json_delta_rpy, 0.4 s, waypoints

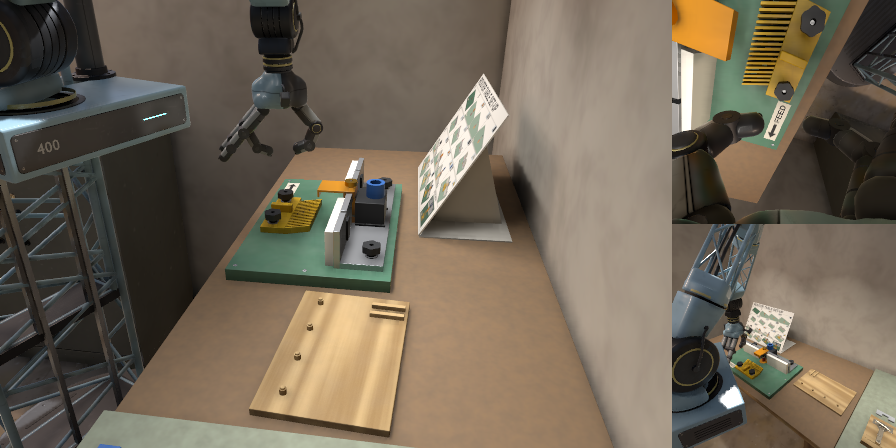R 268 398 152, 0 1 -100, -76 -65 -1, 41, tips 0 -34 157, 30 124 157, 0 31 160, -30 125 157. Base. Camera 942 -490 518, -47 77 -44, 86 52 -1

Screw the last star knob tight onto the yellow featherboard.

{"arm": {"position": {"x": 0.2, "y": 0.1, "z": 24.2}, "rotation": {"roll": -0.1, "pitch": 0.3, "yaw": 0.0}, "thumb": {"thumb_x": 0.0, "thumb_y": 0.1, "thumb_z": 0.1}, "index": {"index_x": 0.0, "index_y": -0.1, "index_z": 0.1}, "middle": {"middle_x": 0.0, "middle_y": 0.2, "middle_z": -0.1}, "ring": {"ring_x": 0.0, "ring_y": -0.9, "ring_z": 0.5}}, "base": {"forward": 0.1, "left": 0.0, "turn_left": 0.0}}
